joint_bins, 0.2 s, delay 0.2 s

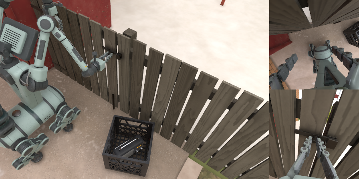R joints 148 -6 130 135 129 86 37, 541 -371 758, 97 16 -16, 16 -99 0, 17. L joints 133 26 -98 89 -51 102 -116, 473 63 830, 0 0 -100, 0 -100 0, 116. Torso joints 11. Camera -234 -1084 1663, 54 33 -77, 57 -82 5

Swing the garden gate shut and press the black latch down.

127 128 128 128 129 128 128 1 128 128 128 128 128 128 128 255 128
